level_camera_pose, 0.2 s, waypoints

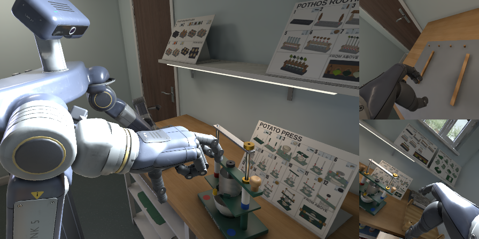R 3 235 330, 35 90 26, 81 -43 39, 96, tips 15 -12 123, 24 105 124, 7 106 126, -10 40 66, -21 39 60. L -227 571 1319, 0 100 -1, -3 -1 -100, 43, tips 15 -18 125, 23 -76 126, 7 -76 125, -10 -40 66, -21 -40 59. Base. Camera 675, -2 37 93, 100 6 0
R501559332535590526581457539096t500500500i500500500m500500500r500500500l500500500 L443643580500600499497499400043t500500500i500500500m500500500r500500500l500500500 B500500500

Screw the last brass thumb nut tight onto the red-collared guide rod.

R501559333535590526581457539096r500500499 L432646586500600500509500400043t500499500
